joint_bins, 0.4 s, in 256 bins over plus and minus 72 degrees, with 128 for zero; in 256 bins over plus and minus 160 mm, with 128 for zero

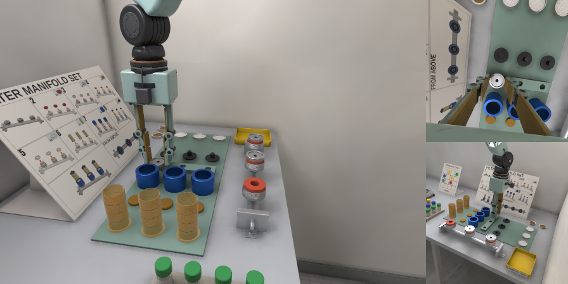R joints 22 52 90 0 37 67, 828 -329 49, 0 0 -100, -100 -1 0, 47. Torso joints 147. Camera 582 267 389, 13 -90 -43, -99 -15 2

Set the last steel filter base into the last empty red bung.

128 121 134 128 129 128 60 128
